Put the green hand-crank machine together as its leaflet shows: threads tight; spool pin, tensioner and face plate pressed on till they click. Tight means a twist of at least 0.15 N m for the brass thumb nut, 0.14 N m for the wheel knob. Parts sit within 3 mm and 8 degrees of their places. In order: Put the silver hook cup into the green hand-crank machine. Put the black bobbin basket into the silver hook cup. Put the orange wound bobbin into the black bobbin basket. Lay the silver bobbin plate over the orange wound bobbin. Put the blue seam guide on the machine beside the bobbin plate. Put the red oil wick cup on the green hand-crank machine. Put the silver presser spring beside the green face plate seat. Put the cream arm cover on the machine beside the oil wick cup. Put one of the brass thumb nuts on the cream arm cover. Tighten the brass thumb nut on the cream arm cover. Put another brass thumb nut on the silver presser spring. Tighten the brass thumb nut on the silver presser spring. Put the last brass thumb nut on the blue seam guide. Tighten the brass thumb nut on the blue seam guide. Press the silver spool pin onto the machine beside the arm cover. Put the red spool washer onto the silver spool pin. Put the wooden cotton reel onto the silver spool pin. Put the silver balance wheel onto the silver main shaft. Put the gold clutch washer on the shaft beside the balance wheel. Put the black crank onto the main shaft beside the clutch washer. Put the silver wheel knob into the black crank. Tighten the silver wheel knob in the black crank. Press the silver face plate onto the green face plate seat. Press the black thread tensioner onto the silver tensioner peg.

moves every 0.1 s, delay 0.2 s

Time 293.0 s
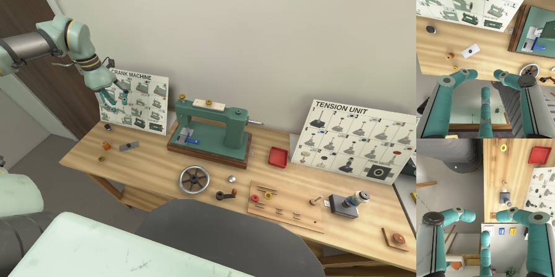C551 R602575272500600500574500568040t500472633i524514633m476514633e640528214 L412603376508600501591493541035t500526647i522487647m478487647e381539311 E516551

L472519491498473499500
L473519491498473499500
L474520491498473499500
L475521491498473499500
L476521491498473499500
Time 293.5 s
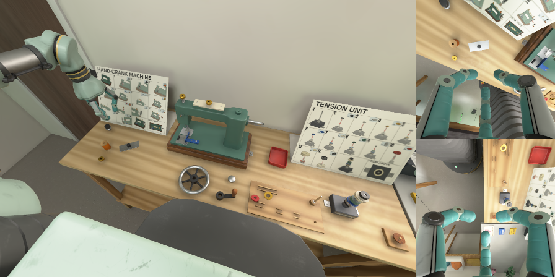C551 R602575272500600500574500568040t500472633i524514633m476514633e640528214 L401611374509600501570493571035t500526647i522487647m478487647e376544306 E516551

L476522490498474498500
L477523490498474498500
L478523490498474499500
L478524490498473499500
L479524490497473499500
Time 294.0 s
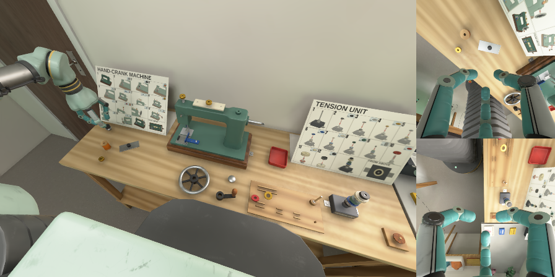C551 R602575272500600500574500568040t500472633i524514633m476514633e640528214 L392620371511599501540494591035t500526647i522487647m478487647e373548302 E516551

L480525490497473499500
L481526490497473499500
L482526489497473499500
L482527489497473499500e499506499
L483527489498473499500e499505499
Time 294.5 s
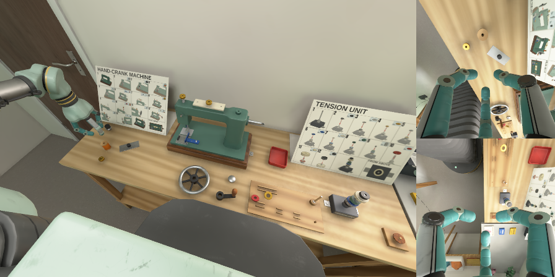C551 R602575272500600500574500568040t500472633i524514633m476514633e640528214 L384630367511599501505498600035t500526647i522487647m478487647e371552299 E516551

L484527489498474498500
L484527489497474498500
L485528489497474498500
L486528489497473499500
L487528489497473499500
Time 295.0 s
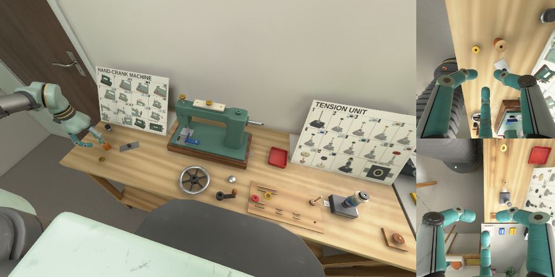C551 R602575272500600500574500568040t500472633i524514633m476514633e640528214 L377642364513599502469503595035t500526647i522487647m478487647e370555298 E516551

L487528489497474499500
L489528490497477499500
L491526491498482499500
L494523494499488499500
L497517496499493500500
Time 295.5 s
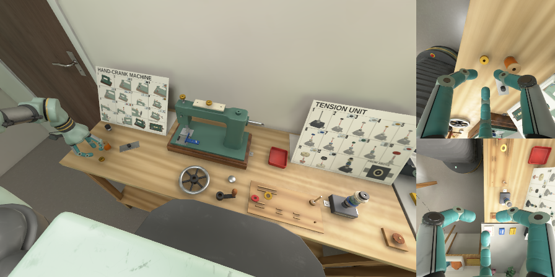C551 R602575272500600500574500568040t500472633i524514633m476514633e640528214 L372654360514599502439507579035t500526647i522487647m478487647e371559298 E516551

L499511498
hold
hold
hold
hold
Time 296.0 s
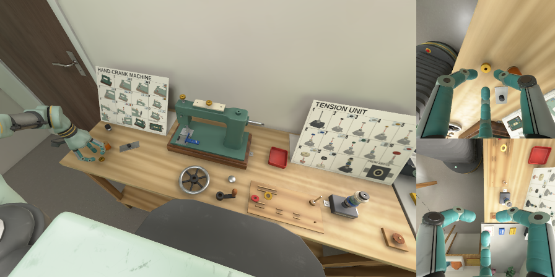C551 R602575272500600500574500568040t500472633i524514633m476514633e640528214 L371660359514599502433508574035t500526647i522487647m478487647e372562300 E516551

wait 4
L501498499
L502497499
hold
hold
hold
L501502499
L501506499
L501513499501500500500
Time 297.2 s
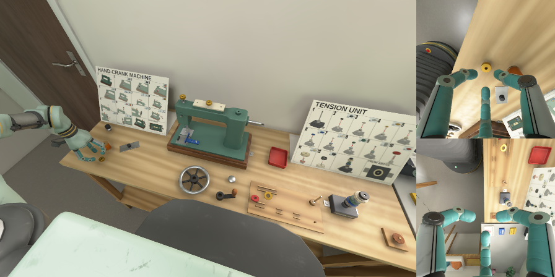C551 R602575272500600500574500568040t500472633i524514633m476514633e640528214 L371660359514599502433508574035t500526647i522487647m478487647e372562300 E516551

L501519499
L501523499
L501523499
L500518499
L501512499
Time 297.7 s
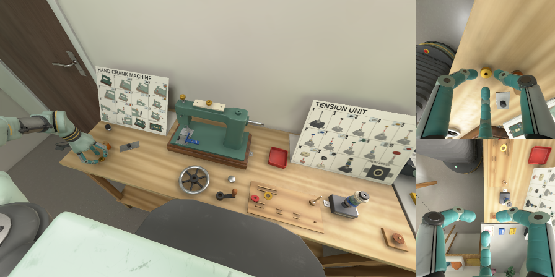C551 R602575272500600500574500568040t500472633i524514633m476514633e640528214 L371666359514599502433508574035t500526647i522487647m478487647e374565302 E516551

L500506499
hold
L501501498500500499500
Lt500501500
hold
